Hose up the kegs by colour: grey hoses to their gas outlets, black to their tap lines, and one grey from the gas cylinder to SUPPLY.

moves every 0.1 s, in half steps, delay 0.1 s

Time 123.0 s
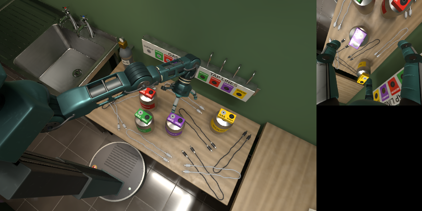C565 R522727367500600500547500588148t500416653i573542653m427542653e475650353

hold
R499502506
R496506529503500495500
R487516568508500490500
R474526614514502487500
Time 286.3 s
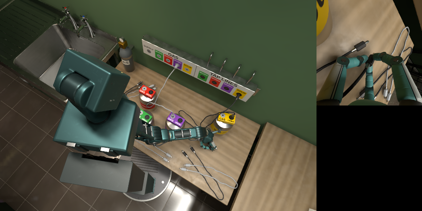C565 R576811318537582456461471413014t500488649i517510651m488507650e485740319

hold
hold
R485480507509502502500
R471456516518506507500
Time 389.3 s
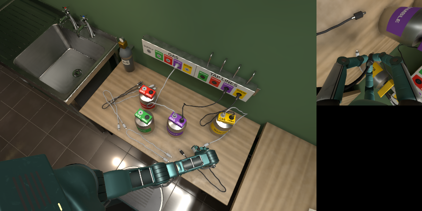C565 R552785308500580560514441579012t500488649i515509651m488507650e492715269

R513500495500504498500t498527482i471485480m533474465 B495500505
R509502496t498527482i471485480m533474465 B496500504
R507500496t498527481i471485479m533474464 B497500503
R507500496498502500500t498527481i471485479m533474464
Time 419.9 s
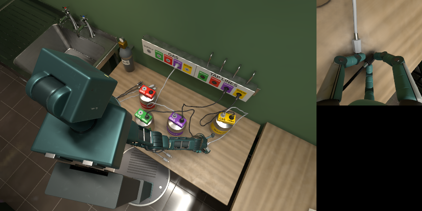C565 R565817314532591474479480404025t500480652i519511652m482510652e486727308

R498510498493500493500t500503501m504498501
R497510496487500488500t500504501
R495510497482500481500t500504500m504498500
R496510499477502476500t500501499i495497498m503499498
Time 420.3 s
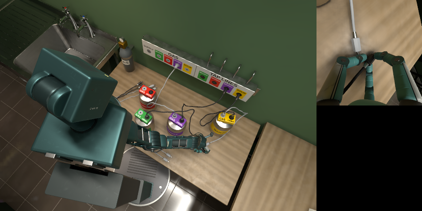C565 R565817314539587468477476406020t500484652i520512653m486508653e484728309

R494510499476502474500t500504498i489494495m507496496
R494510501479500476500t500507496i484491492m511494493
R494506501487498486500i487492493m511494494
R496504501493500495500m511494494
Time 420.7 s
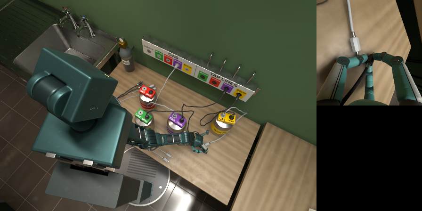C565 R565817314553573456471466410015t500487650i517510652m487507651e478730311

Ri488493494
hold
hold
hold
R498498498t500516491i475486484m523487484
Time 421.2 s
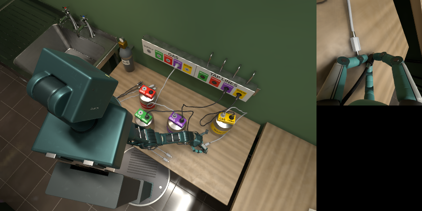C565 R565817314553572455471465411015t500487650i517510651m487507651e478730312

R498492498t500529480i461478465m537479465
R500480500t500534473i456475455m542477455
R500472500t500529479i461478464m537479465
R500470500t500524484i464480470m533482472
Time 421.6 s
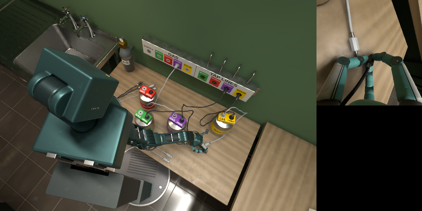C565 R565815314553572455471465411012t500489649i516509651m489506650e476731312

R500474500m533482471
R500482500m533482471
hold
hold
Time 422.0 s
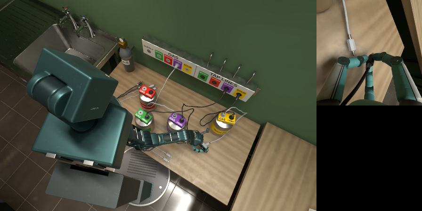C565 R565810314553572455471465411012t500489649i516509651m489507650e472732311

Ri464480469m534482471
R502496502i464480469m534482471
R504476507502494498500i464480469m534482471
R505450515503488495500i464480469m534482471
R505420525502478491500i464480469m534482471
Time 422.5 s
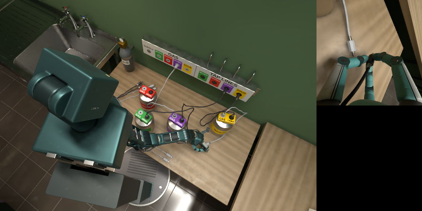C565 R565807315555572457473466410012t500489649i516509651m489507650e471732310

R505396536503470485500i464480469m534483471
R503382542500462480500t500526482i462479465m536481468
R499378545499456476500t500529478i458477459m539479462
R496376548497452474500t500532475i456475453m542478456
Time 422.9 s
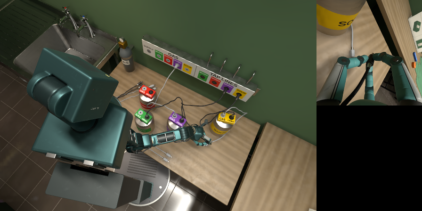C565 R566785323570565472490469405012t500489649i516509651m489506650e462734308

R496378548499452476500t500534473i455474450m543477453
R494376548499452478500i455474449m543477453
R494376548501452477500m542477453
R494378550503448475500m542477453
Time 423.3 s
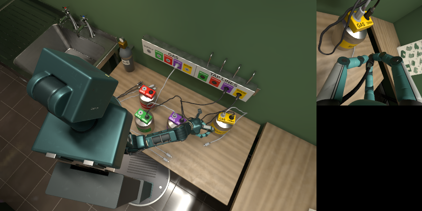C565 R565759334586552498518468407011t500489649i516509651m489506650e455734306

R493384555505446473500m543477453
R488396570503442473500m543478453
R486418589499436476500m543478453
R483456608496434482500m543478453
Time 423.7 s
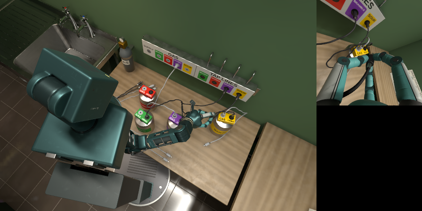C565 R563736347587535534546464419011t500489649i516509651m489506650e459734307

R482496620494436489500m543478454
R483528624493438493500t500531476i456475452m541479457
R482544620495442497500m542479457
R478554611499454496500t501533473i454475448m543478453
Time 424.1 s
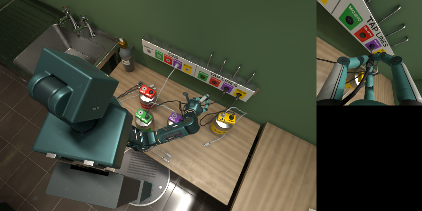C565 R559736373567531568573456448012t500489649i516509651m489506650e470732310

R472554600503464493500i454475448m543478453
R473550585503476493500t501533474i454475448m543478453
R480540572505484493500i454475448m543478453
R490528553503492495500i454475448m543478453
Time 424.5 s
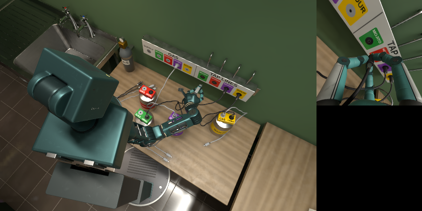C565 R553746393550527582581453466011t500489649i516509651m489506650e477730315

R497518537502498498500i454475448m543478453
R503508524502500498500t501531476i455475451m542479457
R505502513t501526482i459478460m538482466
Rt501522486i462480467m534485473
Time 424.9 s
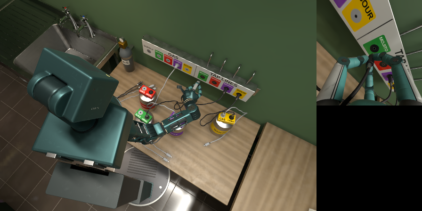C565 R552750400549524584581452467011t500489649i516509651m489506650e478729318

Rt501522486i462480466m534485472
Rt501522486i462480466m534485472
Ri462480466m534485472
Rt501523486i462480466m534485472
Rt501523486i462480466m534485472
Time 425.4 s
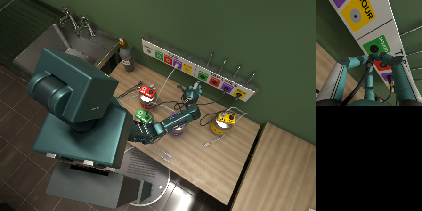C565 R553750401549524584581452467012t500489649i516509651m489506650e479729318

Rt501523486i462480466m534485473
Rt501523485i462480465m534485472
R500500502t501523485i462480465m534485472
R508500517502500500500t501523485i462480465m534485472
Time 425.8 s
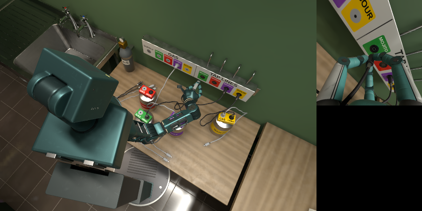C565 R553750401549524584581452467012t500489650i516509651m489506650e479729318

R517500531504500497500t501523485i462480465m534485472
R518500529504500497500t501523485i462480465m534485472
R512502518t501523485i462480465m534485472
R506500511t501523485i462480465m534485472
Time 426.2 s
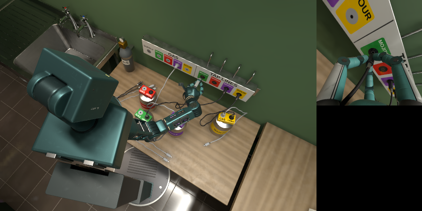C565 R555750405549522584581451466012t500488650i516509651m489506650e482727321

R504500509t501523486i462480465m534485473
R504500509t501522486i462480465m534485473
R506498509t501522486i462479465m534485473
R506498509t501523486i461479465m534485473
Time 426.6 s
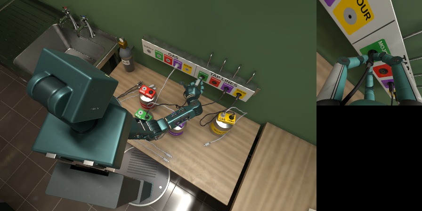C565 R557750408549522584581451466012t500488650i516509651m489506650e484726323

R506500509t501522486i462479465m534485473
Rt501526482i459478459m538483467
Rt501530478i456476452m541481461
Rt501533474i454475445m543479454
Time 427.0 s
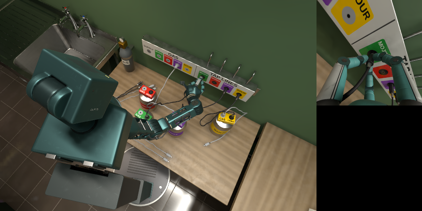C565 R557750408549522584581451466012t500489650i516509651m489506650e485726323

R503498505t501533474i454475445m543479454
Rt501532475i454475446m543479455
Rt501532475i454475445m543479455
R504500509t501532475i454475445m543479455
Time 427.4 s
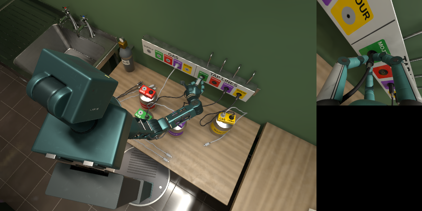C565 R557750408549522584581451466011t500489649i516509650m489506649e485726323

R507500515t501532475i454475445m543479455
R511500522t501532475i454475445m543479455
R513500526t501532475i454475445m543479455
R514500528t501532476i455475448m543480456
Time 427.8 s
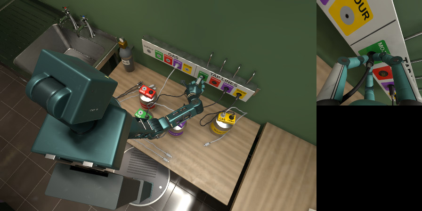C565 R558750410549522584581452466011t500489649i516509650m489506649e486725324

R517500531t500534471i456475453m542476453
R517500533
R519502535
hold
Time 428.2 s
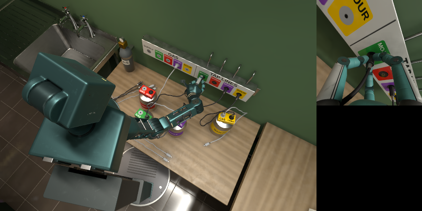C565 R558750410549522584580452466011t500490648i516509650m489506649e487724325

R514500528
hold
hold
hold
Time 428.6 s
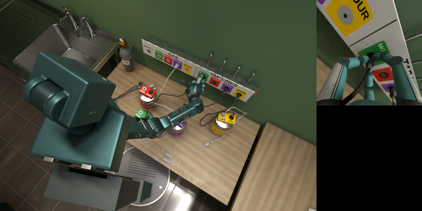C565 R559750411549522584580452466011t500490648i516509650m489506649e488724326

hold
R510498520
R504498511
R501498506
R498498500
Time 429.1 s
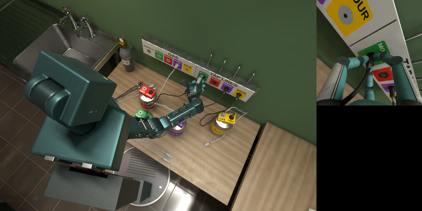C565 R559750411549522584580451466011t500490648i516509650m489506649e487724325

R497498496
R495498495
R494498493
hold
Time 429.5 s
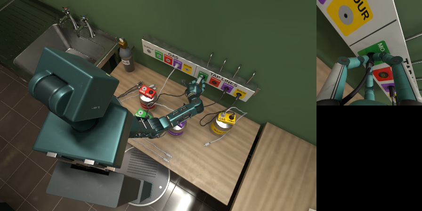C565 R559750411549522584580451466011t500490648i516509650m489506649e486725324

hold
R497498496t500519488i472484481m526485480
R500498500t500500499i499500500m501500500
Rt500499500i501500500m499500500
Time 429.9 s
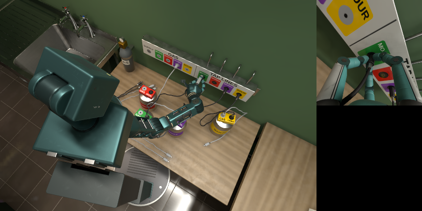C565 R559750410549522584580451466012t500489649i517510651m489506650e486725324

Rt500499500
Rt500499499i501500499m500500499
R498498498t500499499i501501499m499500499
R492498489t500491502i506504501m492505501
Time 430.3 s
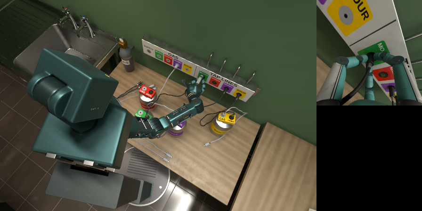C565 R558750410549522584581451466017t500487649i518511651m487508650e486725324

R485496479t500488503i507504502m489506502
R481492469t500490503i504502502
R481484467i500500501m496502501
R479472466t500498501
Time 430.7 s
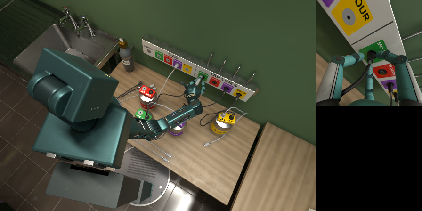C565 R556749407549522584581451466036t500476651i524514652m477513652e483727322

R477458466t500498501i499500500
R479444468
R484434473
R487424478
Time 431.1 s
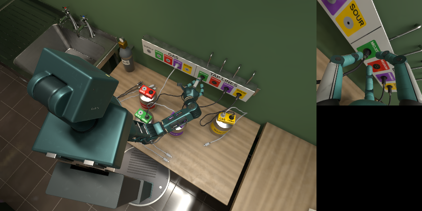C565 R552741400549522584580451466038t500473653i523514652m476514652e478729318

R490416484
R492426489
R494446491
R497472495
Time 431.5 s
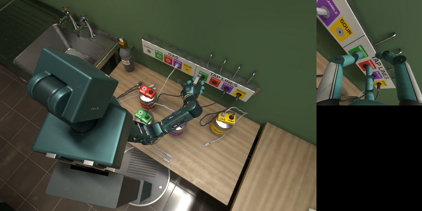C565 R549725396549522584580451466038t500473653i523514652m476514652e479729317

hold
hold
hold
R504512489500510508500t500498500i502501500m498501501
